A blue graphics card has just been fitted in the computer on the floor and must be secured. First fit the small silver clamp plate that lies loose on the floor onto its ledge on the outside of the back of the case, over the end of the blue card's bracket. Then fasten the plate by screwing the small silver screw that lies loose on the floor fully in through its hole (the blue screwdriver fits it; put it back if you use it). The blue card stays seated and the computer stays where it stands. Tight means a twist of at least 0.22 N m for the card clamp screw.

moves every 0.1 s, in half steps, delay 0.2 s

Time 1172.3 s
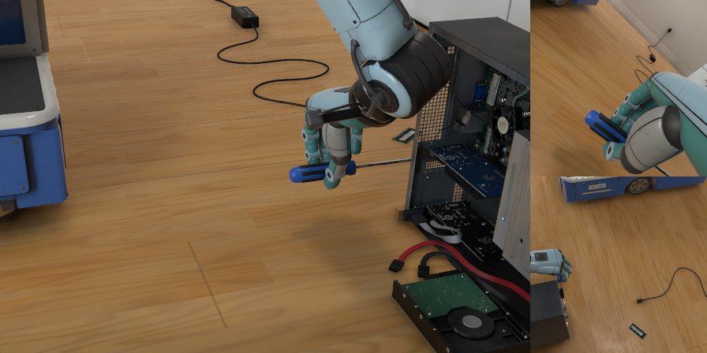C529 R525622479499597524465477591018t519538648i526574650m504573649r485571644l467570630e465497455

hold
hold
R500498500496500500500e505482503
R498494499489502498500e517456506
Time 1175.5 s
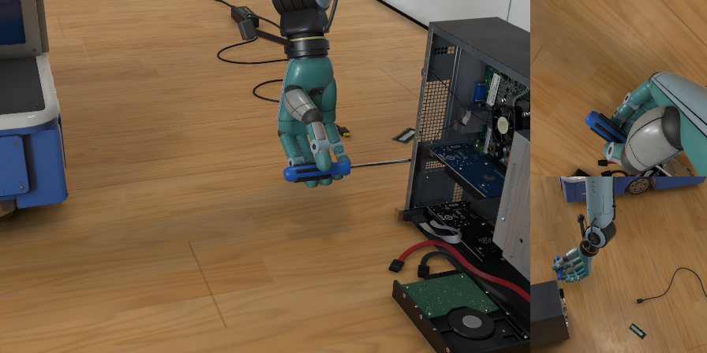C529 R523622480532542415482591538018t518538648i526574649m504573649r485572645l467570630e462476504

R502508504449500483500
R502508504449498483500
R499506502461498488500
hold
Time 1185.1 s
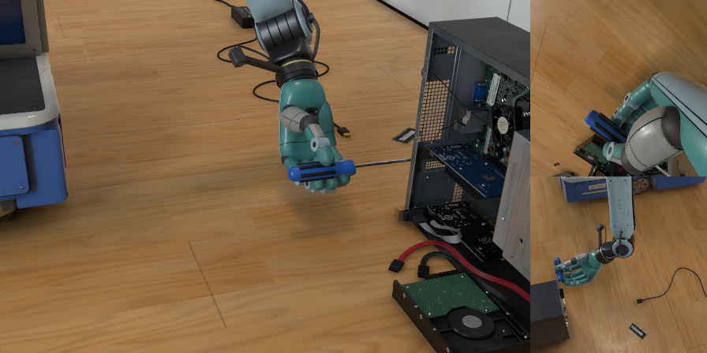C529 R524622481534506406492600503018t518538648i525574649m504573649r484572645l467570630e454499513

R503486502530502512500
R504488498534502509500
R505502491529496499500
R504518486520492487500
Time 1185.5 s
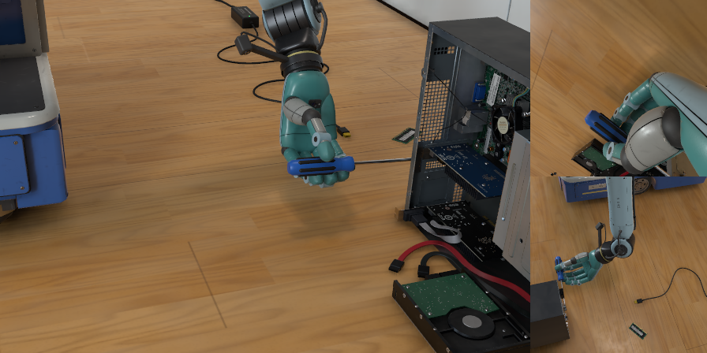C529 R524621482532517407486598513018t518538648i525574649m504573649r484572645l467570630e459489512

R502522489502492482500
R503518495485494482500
R503512499473498486500
R503508502467500489500
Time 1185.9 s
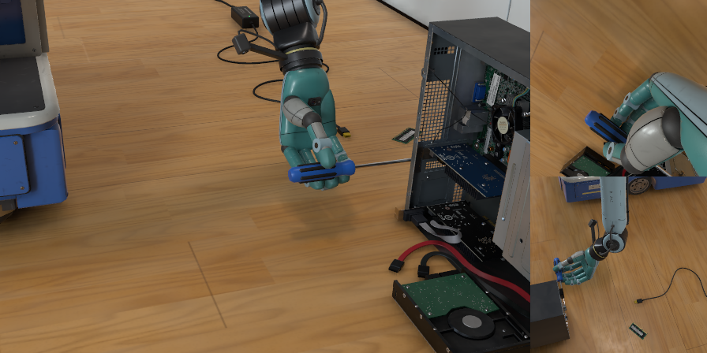C529 R524623480536523410490597521018t518538648i525574649m504573649r484572645l467570630e459488510

R502492508471504501500
R501478514480508513500
R501472514498508518500
R501478510516506517500
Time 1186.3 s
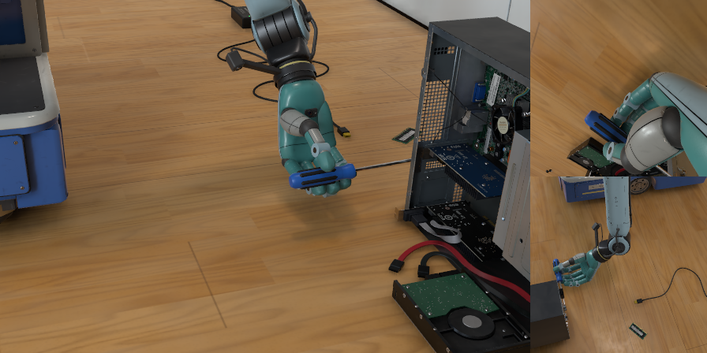C529 R524624480536509407495600507018t518538648i525574649m504573649r484572645l467570630e455497512

R502484504528504515500
R503488499533502511500
R505502491529496499500
R504516486520492487500
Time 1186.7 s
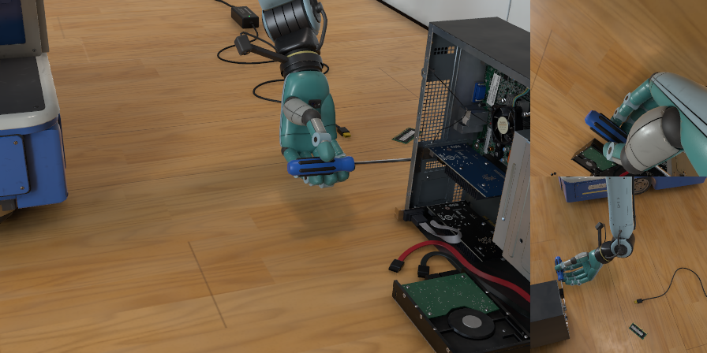C529 R524621482532517407486598513018t518538648i525574649m504573649r484572645l467570630e460489512

R502522489503492480500e475518487
R501520494485494482500
R503514499472498485500
R503508502468500487500
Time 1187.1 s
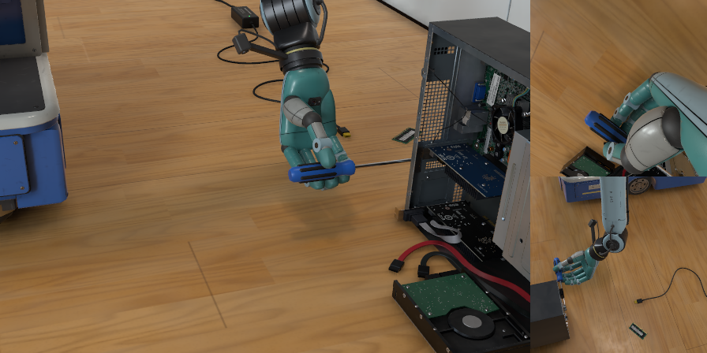C529 R524623480536523410490597521018t518538648i525574649m504573649r484572645l467570630e458488510

R501498506473502495500
R499490509482504503500
R500488507
R501490506496502507500
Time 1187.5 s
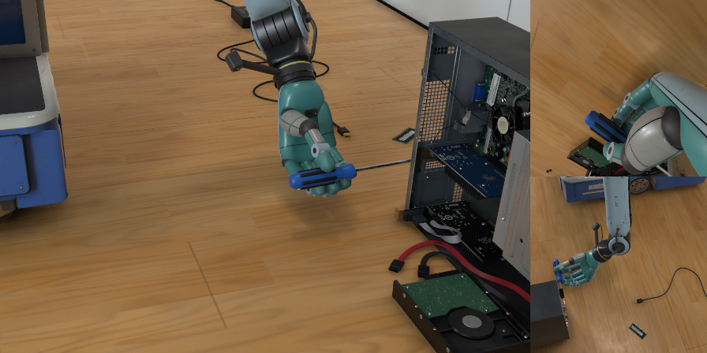C529 R524624480536507407496600506018t518538648i525574649m504573649r484572645l467570630e453499512

R502494504498500503500
Rm501495498r500497499
R502498501
hold
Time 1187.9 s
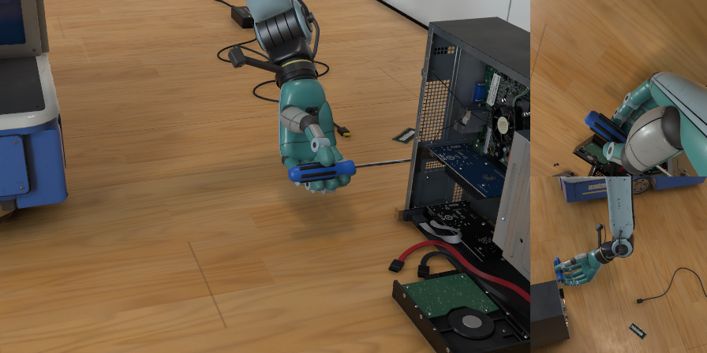C529 R524623481535506406493600504018t518538648i525574649m504573649r484572645l467570630e453499512

hold
R501502494501494498500
R503506488502490497500
R503504488512490500500
R502498492523494505500
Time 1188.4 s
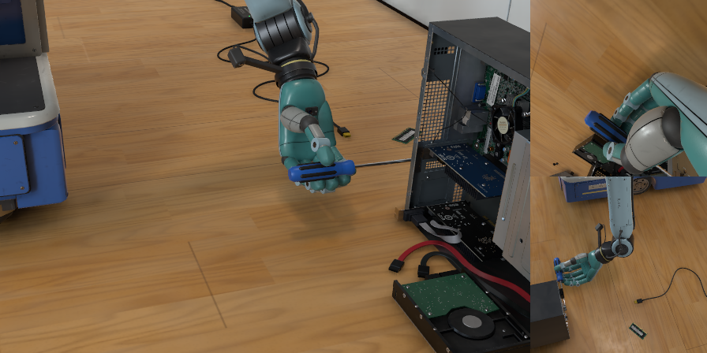C529 R524623480537506407494600503018t518538648i525574649m505573649r484572645l467570630e453499512

R502492497531496510500
R501488498533500511500
R500486512525510513500
R500484523512520515500
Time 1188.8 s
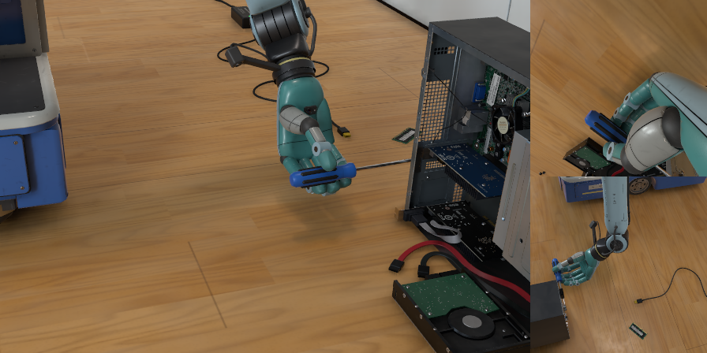C529 R525623479539519410490598516018t518538648i525574649m505573649r484572645l467570630e457489510

R499488525495520509500
R500496519480514502500
R501502510470506496500
R501506503466500491500
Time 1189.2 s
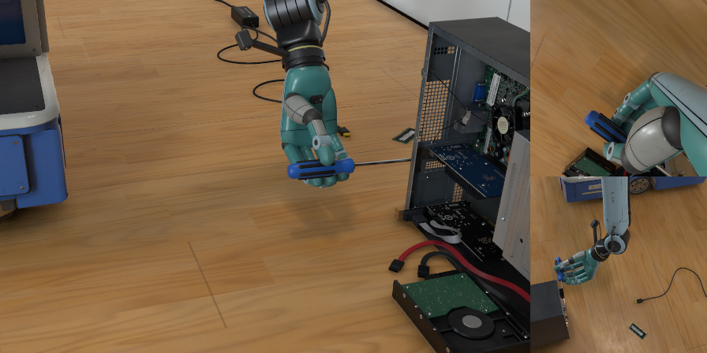C529 R524622482530522407487597519018t518538648i525574649m505573649r484572645l467570630e460488511

R502510489475490487500
R504514479488480485500
R504510479505480491500
R502502485521486501500
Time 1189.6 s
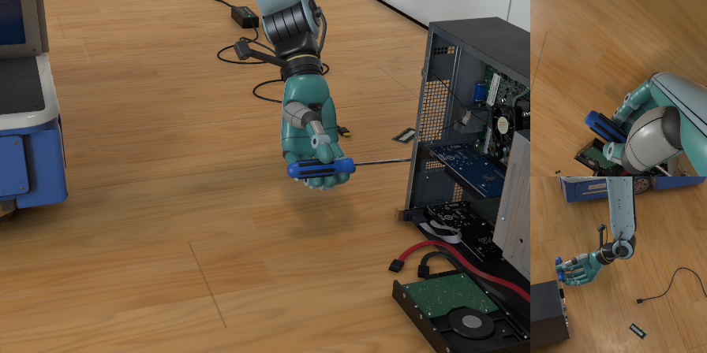C529 R524623481533507406492600505018t518538648i525574649m505573649r484572645l467570630e454498512

R502494492530492509500
R501488498532498513500
R501486510525510513500
R500482523512520515500
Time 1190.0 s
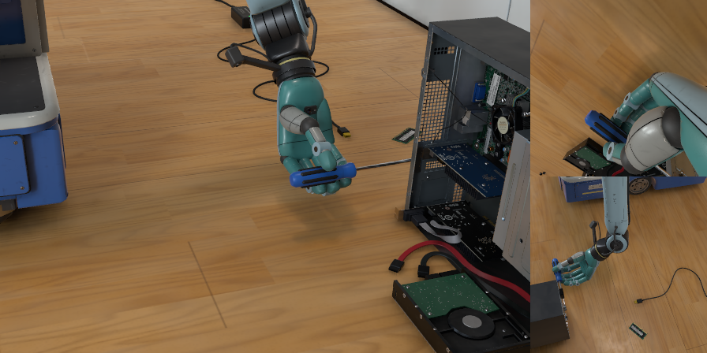C529 R525623479539518410490598516018t518538648i525574649m505573649r484572645l467570630e458489510

R499488525495520509500
R500496519480514502500
R501504510468506494500
R501508503466500491500
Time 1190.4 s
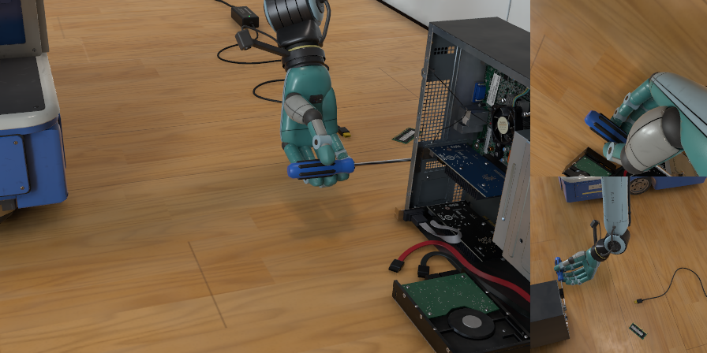C529 R524622482531522407487597519018t518538648i525574649m505573649r484572645l467570630e460488511

R502510489475490487500
R504512479488480485500
R504508479507480493500
R502502485521486501500
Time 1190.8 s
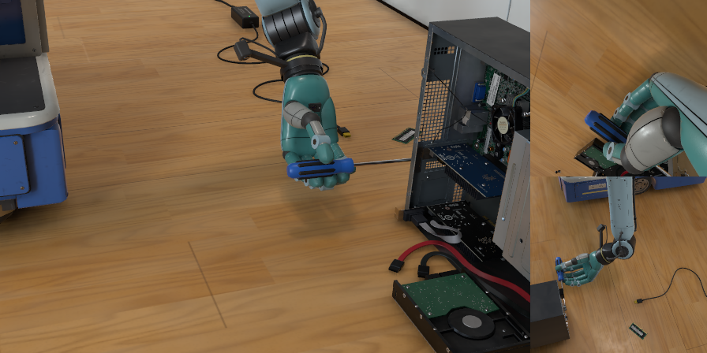C529 R524623481534507406492600505018t518538648i525574649m505573649r484572645l467570630e455498512

R501494494530492509500
R501490498533498511500
R500486512525510513500
R500484523512520515500
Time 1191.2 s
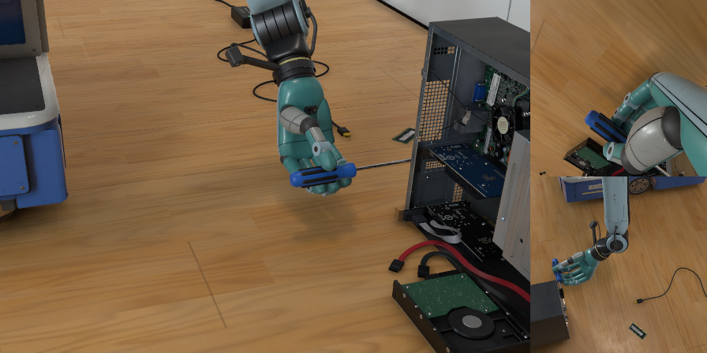C529 R525623479540518410490598516018t518538648i525574649m505573649r484572645l467570630e458488510

R499488525495520509500
R500496519480514502500
R501504510470506496500
R501506506465500492500
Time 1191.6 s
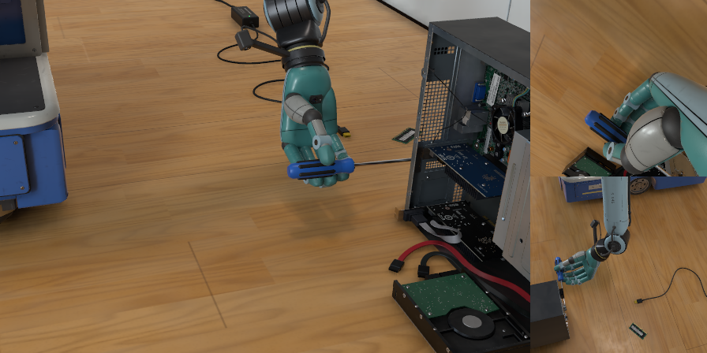C529 R524622482531522407487597519018t518538648i525574649m505573649r484572645l467570630e460487511

R502508497473494490500
R501508491485490491500
R501506491
hold
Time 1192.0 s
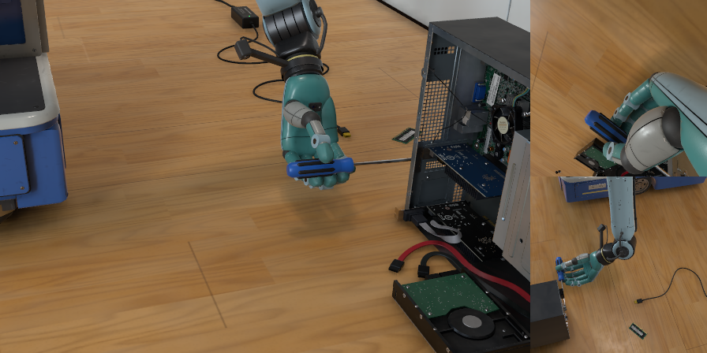C529 R524622481532507406491600504018t518538648i525574649m505573649r484572645l467570630e455499513

R501500498498496499500
hold
hold
hold
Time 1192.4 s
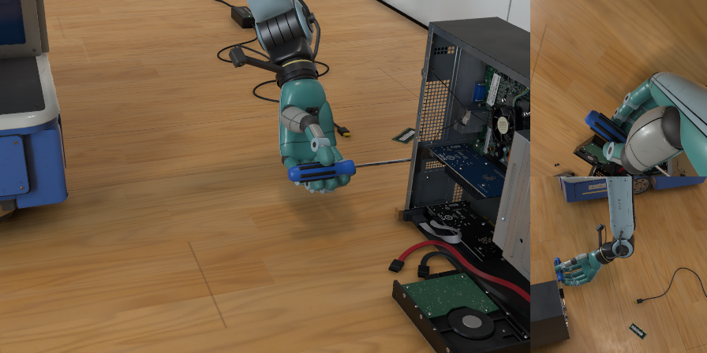C529 R524623481535505406493600503018t518538648i525574649m505573649r484572645l467570630e454499513

R502492497500496504500t499519494r501497499
R502486492499494509500
R504484490509494512500
R501486494519496514500
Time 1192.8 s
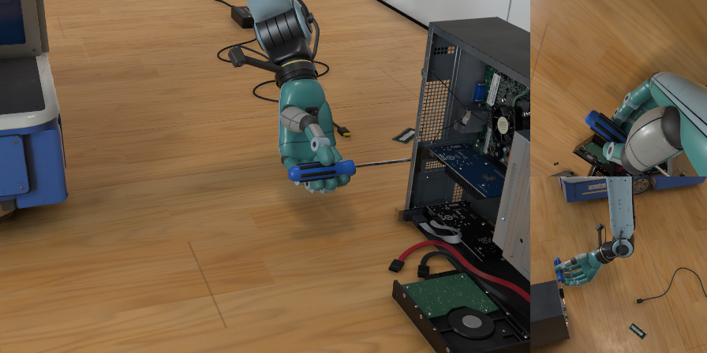C529 R524622480536506407491600503018t519538648i525574649m505573649r485572645l467570630e455498513

R502488497529500513500e535420482
R501490498533502511500e533422478
R499504506531508500500
R496518514521514489500
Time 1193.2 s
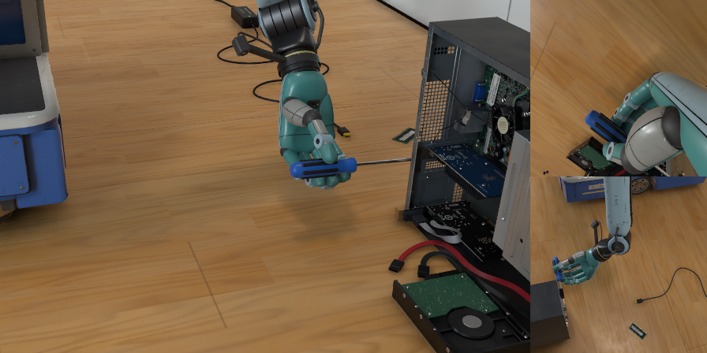C529 R525621480537519409485598514018t519538648i525574649m505573649r485572645l467570630e460487511

R496524514503514483500
R496520510484510483500
R499514506471504487500
R499508502466500491500
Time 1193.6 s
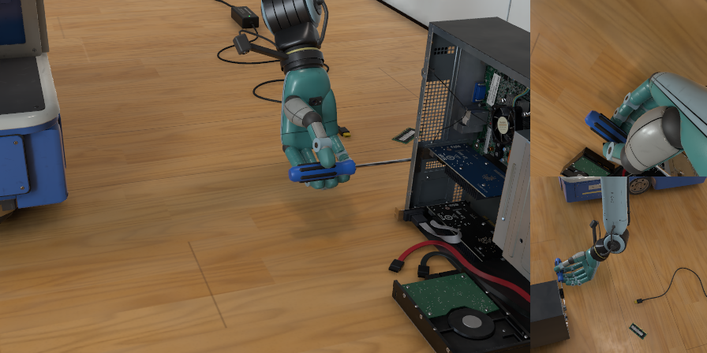C529 R524624481532522408492598520018t519538648i525574649m505573649r485572645l467570630e459489511

R499494494471494501500
R499480486481488512500
R501476487498486518500
R502480489516492517500
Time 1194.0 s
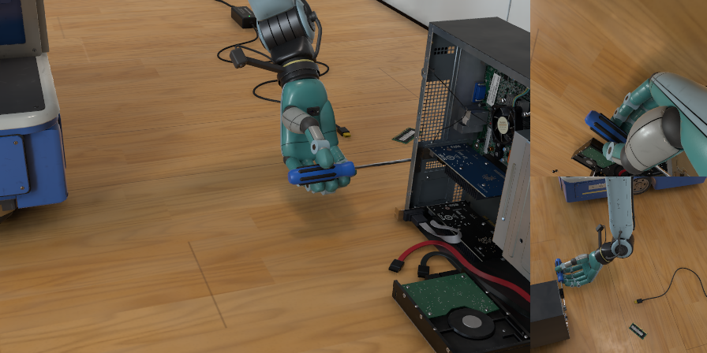C529 R524623481534507406493600505018t519538648i525574649m505573649r485572644l467570630e454499512

R501486494528496515500
R500490496533500511500
R499502494529500502500
R499514494520500491500
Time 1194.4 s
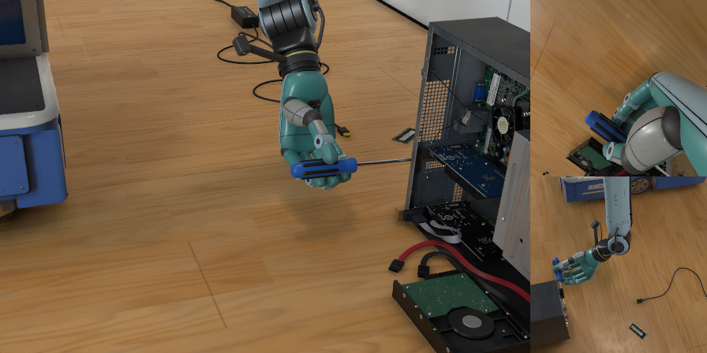C529 R525621480537519409484598514018t519538648i525574649m505573649r485572644l467570630e460487511

R498518496499500486500
R499516497483500485500
R499512502471500487500
R499508502468500487500
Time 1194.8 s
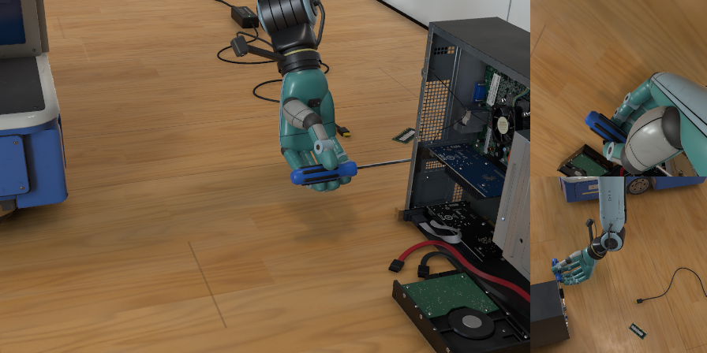C529 R525623479538522410489598519018t518538648i525574649m505573649r485572645l467570630e459487509

R499502509474504493500
R497496512482508498500
R499494513491508504500
hold
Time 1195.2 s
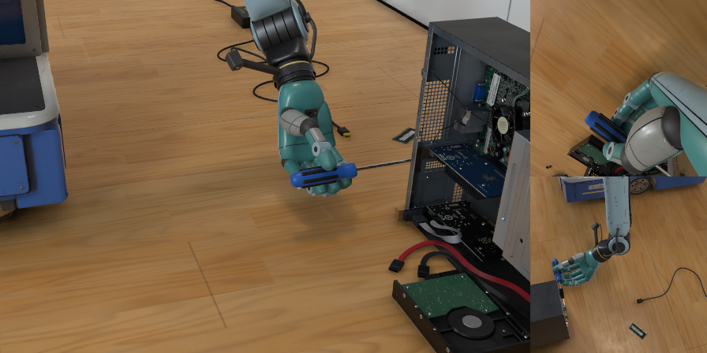C529 R525623480537507407494600505018t518538648i525574649m505573649r485572644l467570630e454498512

hold
R499498502
hold
hold
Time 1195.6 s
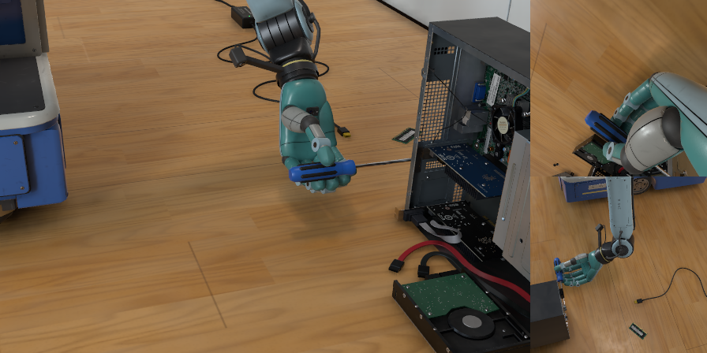C529 R524623481535506406492600503018t519538648i525574649m505573649r485572644l467570630e454499512

R502500501
hold
R503500499
R503498499
hold
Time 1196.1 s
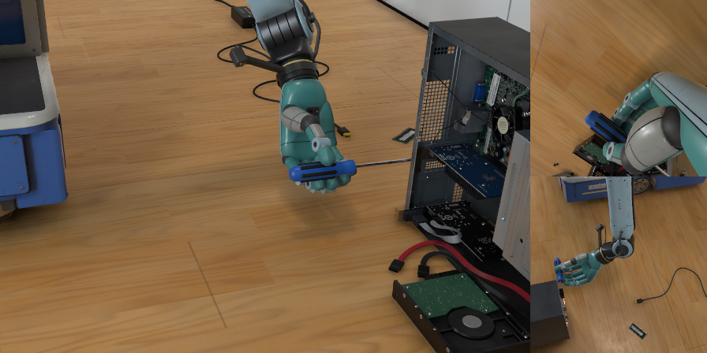C529 R525623481535506406492600503018t519538648i525574649m505573649r485572644l467570630e454499513

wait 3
R502496501514500504500
R502492501528500508500
R503488499542500512500
R502488497547500515500
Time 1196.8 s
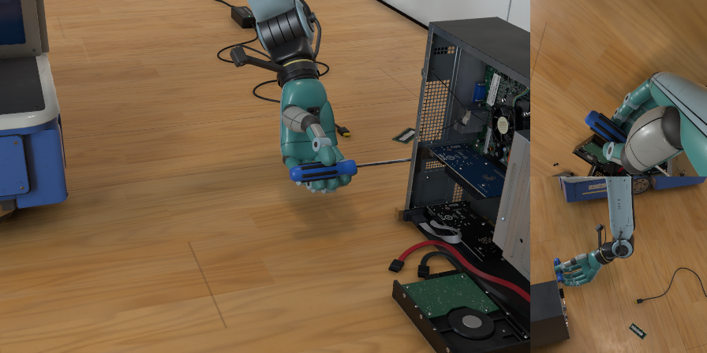C529 R525623481535508407492599506018t519538648i525574649m505573649r485572644l467570630e456495512

R503488495549500516500
R502488497549502516500
R503488495552502515500
R501486494552502515500
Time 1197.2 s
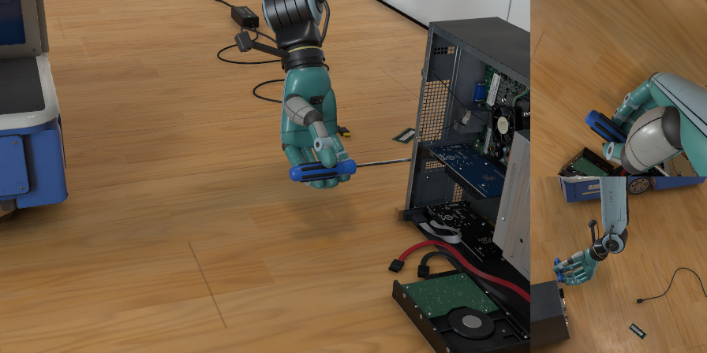C529 R525622481534532412484595529018t519538648i525574649m505573649r485572644l467570630e464479507

R502488492552502515500
R502488492552502515500
R504490490550502514500
R504490490550502514500
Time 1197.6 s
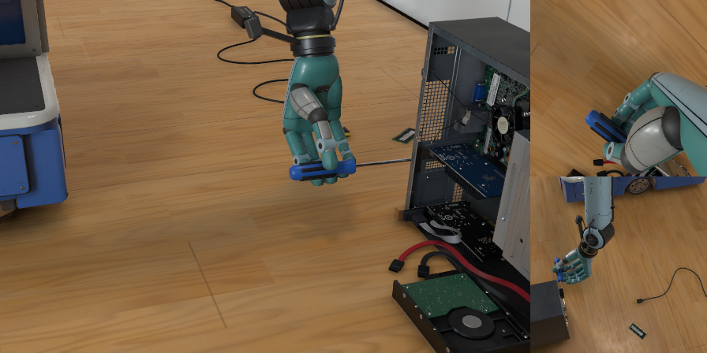C529 R525622481530557423477582552018t519538648i525574649m505573649r485571644l467570630e471466499

R503492488547500515500
R503492488547500515500
R505494489547500515500
R505494489550502514500
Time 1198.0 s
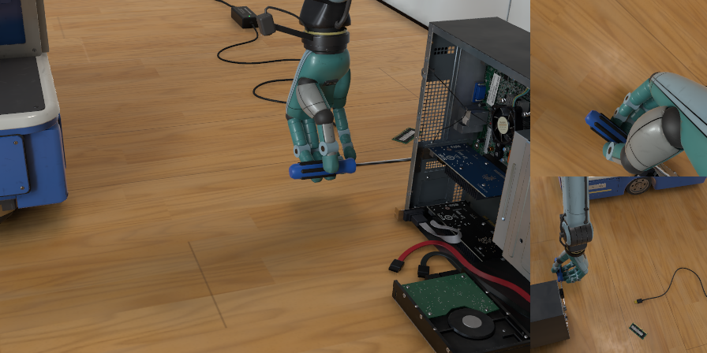C529 R525621480524576440471565571018t519538648i525574649m505573649r485571644l467570630e478459488

R506496490553502514500
R505498491553500514500
R505500491553500514500
R505500491551500513500
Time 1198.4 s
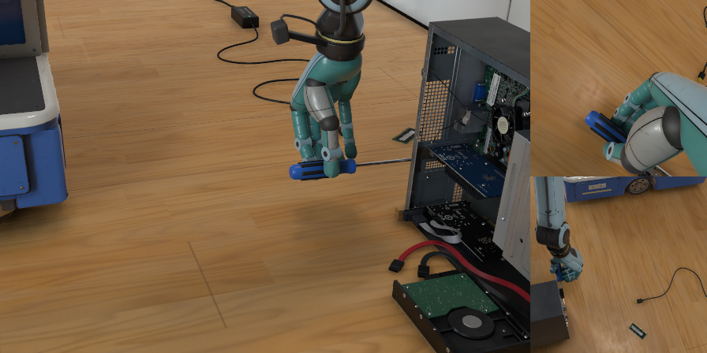C529 R525621480517590461467543584018t518538648i525574649m505573649r485572644l467570630e478461476

R506500490551500513500
R504502490551500513500
R504504490553500514500
R504504490551500513500
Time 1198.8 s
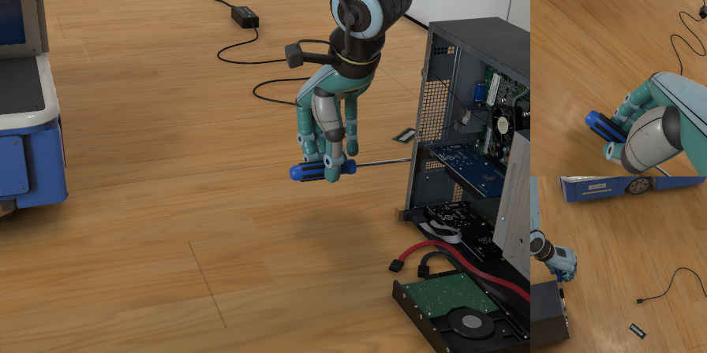C529 R525622480510598486464517592018t519538648i525574649m505573649r485571644l467570630e476469465

R504504490548500513500
R505502491547500512500
R502500492538500511500
R501500494526500507500
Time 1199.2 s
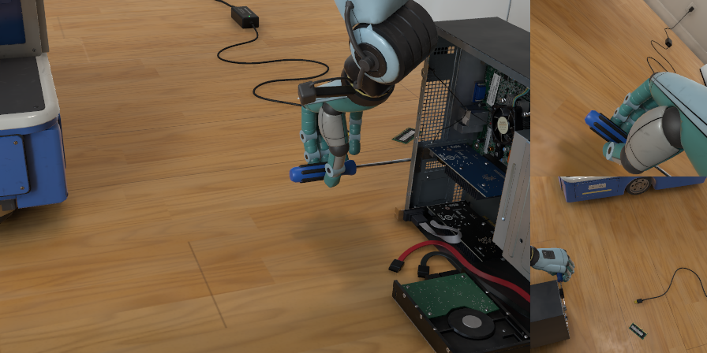C529 R525622479503599512464490593018t519538648i525574649m505573649r485571644l467570630e471486457

hold
hold
hold
hold
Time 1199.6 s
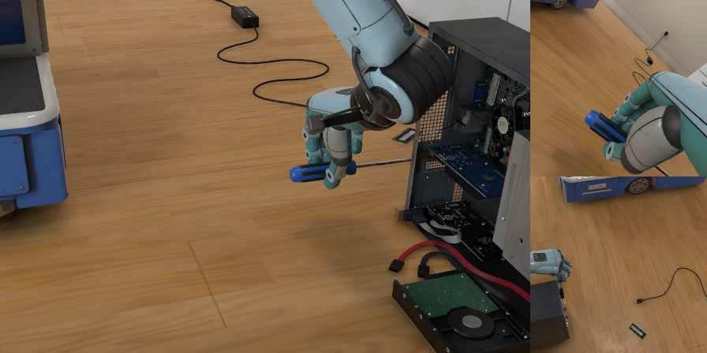C529 R525622479499597525465476590018t519538648i525574649m505573649r485571644l467570630e465498455

hold
R500496500494500499500e508480502
R498494499489500498500e520454505
R497492498483500497500
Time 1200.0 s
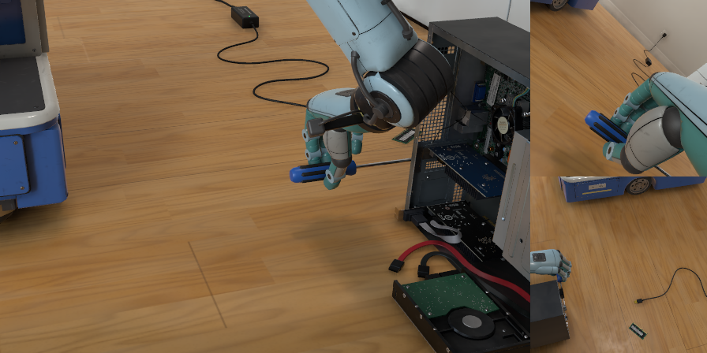C529 R525622479499597525465476590018t519538648i525574649m505573649r485571644l467570630e465498455

R494490499482500498500
R489492498485500498500
R488494500488500497500
R490496501489500498500
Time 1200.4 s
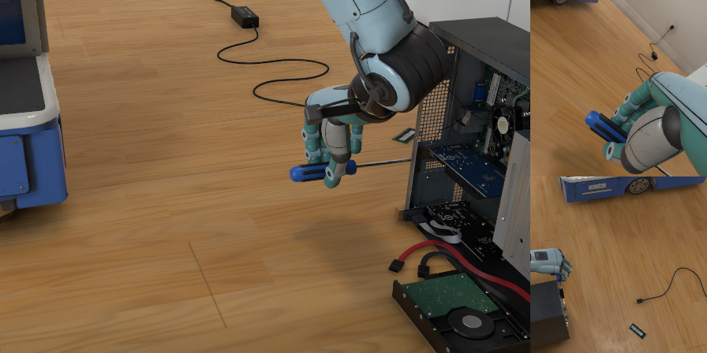C529 R525621479500599517465484592018t518538648i525574649m505573649r485572644l467570630e469488456

R493498503488500497500
R494498506478500494500
R495498509466500491500
R496498510458500488500
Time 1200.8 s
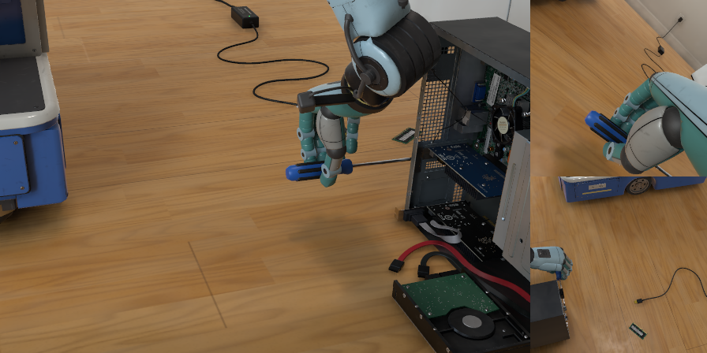C529 R523621479502599510465491593018t518538648i525574649m505573649r485572644l467570630e471481457

R496498510455500486500
R496498510453500485500
R495498511451498484500
R495498511450498486500
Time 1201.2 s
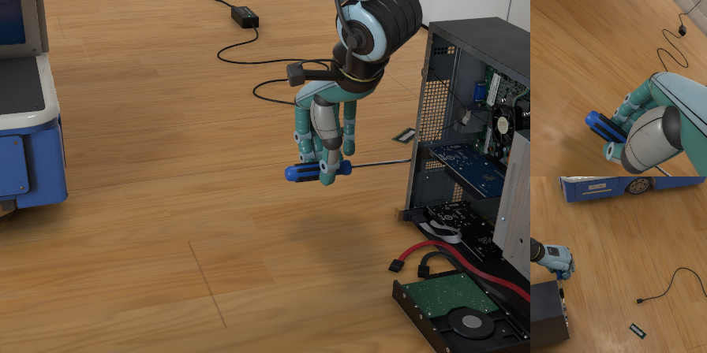C529 R523622479508599491465511593018t518538648i525574649m505573649r485572644l467570630e474471463

R495500511450500486500
R496500510450500486500
R498502511451500484500
R498502511453500485500t500520494m499496499r500498499
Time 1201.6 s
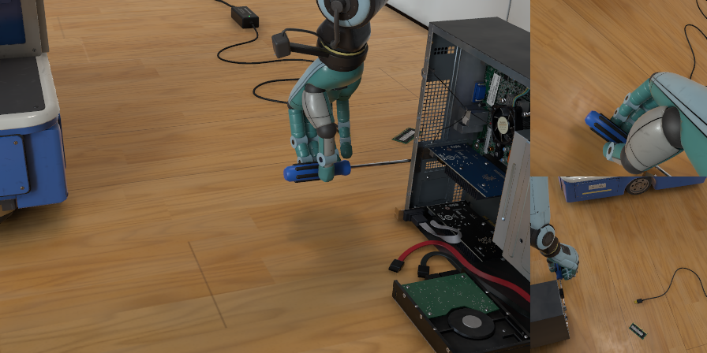C529 R523621479517591463467541585018t518538648i525574649m505573649r485572644l467570630e477460476

R500502512456500484500
R499504513456498484500e480512575
R499506513456498484500e467528573
R500506512453498485500e458540573
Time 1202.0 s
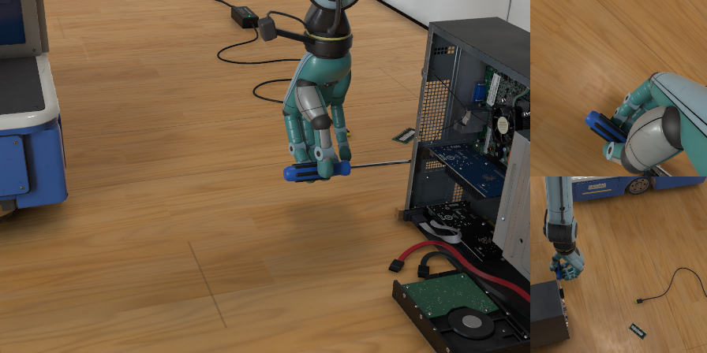C529 R523621479523578442471562573018t518538648i525574649m504573650r484572644l467570630e477459487

R500506507451500484500e455550569
R501508506449500483500
R501508506449500483500
R501508506449500483500
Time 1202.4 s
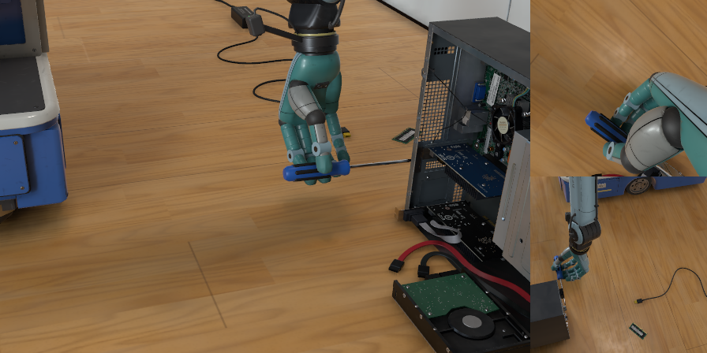C529 R522622480528563428475578558018t518538648i525574649m504573650r484572644l467570630e472463495

R501508506449500483500
R501508506449500483500
R502508504449498483500
R502508504449498483500
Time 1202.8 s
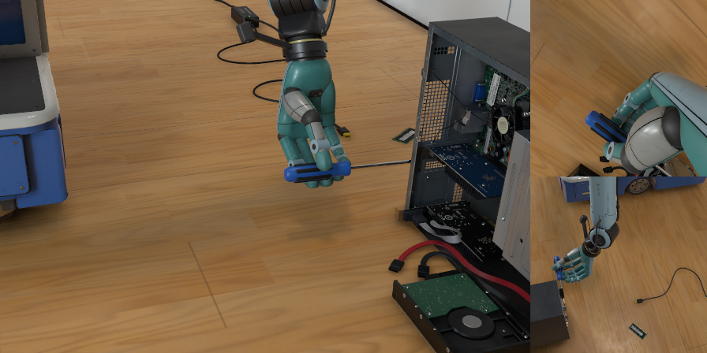C529 R523622480532537413483593533018t518538648i525574649m504573650r484572644l467570630e463478506

R501508503449498483500
R499506502459500486500
R499504502473500490500
hold
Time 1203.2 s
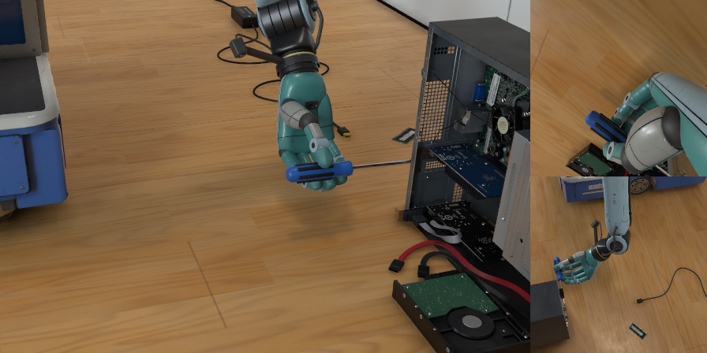C529 R523623480535512407490599509018t518538648i525574649m504573650r484572644l467570630e455494512

hold
hold
hold
R501500498
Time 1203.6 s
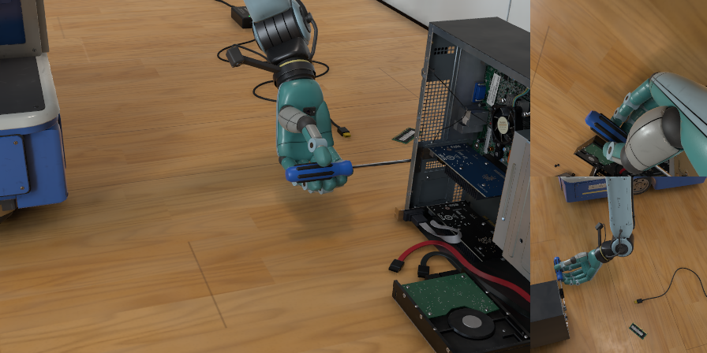C529 R523623480535506406493600503018t518538648i525574649m504573650r484572644l467570630e453499512

R503498499500498500500
hold
hold
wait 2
R503500499
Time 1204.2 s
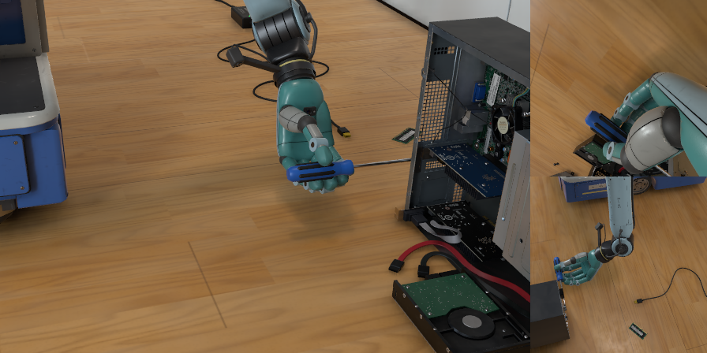C529 R524622480536506407493600503018t518538648i525574649m504573650r484572644l467570630e453499512

R506500501
R511500502
hold
hold
hold
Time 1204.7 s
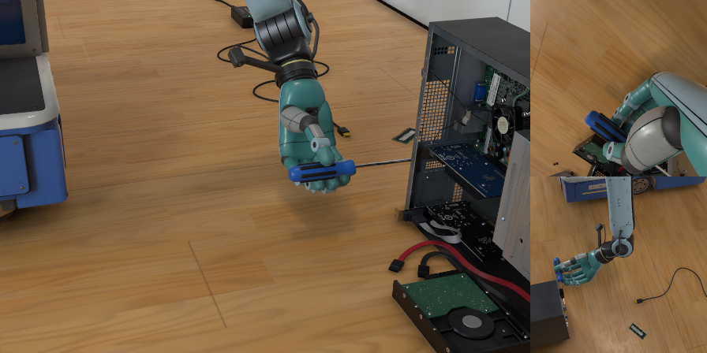C529 R524623480535506407492600503018t519538648i525574649m504573650r484572644l467570630e453500512

Rt498519494m501495498r500499500
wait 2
R505500496500496496500
R505504491503492495500
R505502491513490498500
R504498493524494503500
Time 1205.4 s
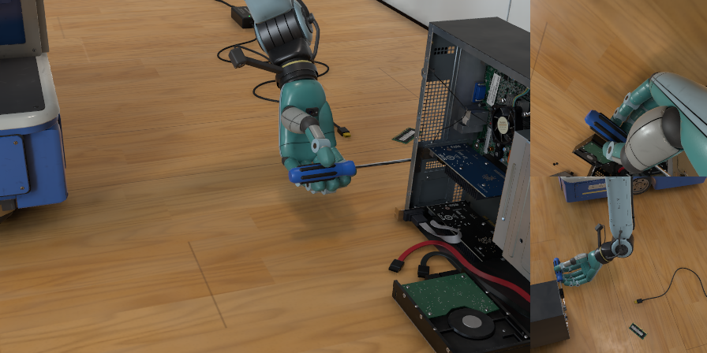C529 R525623480536505407493600503018t519538648i526574649m504574650r484572645l467570630e453499512

R505490496532496508500
R504486500533500511500
R503482511525510513500
R502480523512518515500
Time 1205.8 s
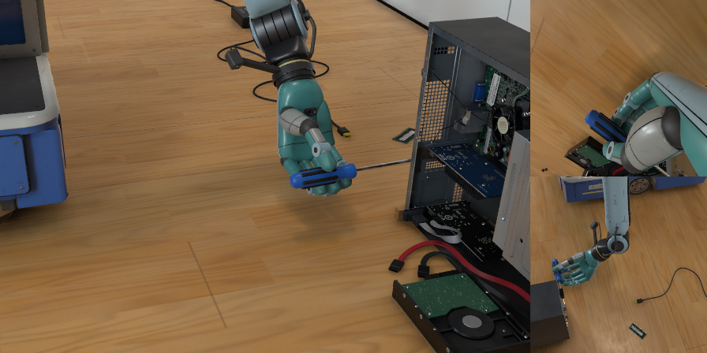C529 R525624479540516410491599514018t519538648i526574649m504574650r484572645l467570630e457489509

R501484524495518509500
R503494518480512502500
R503502511468506494500
R504506505466500491500
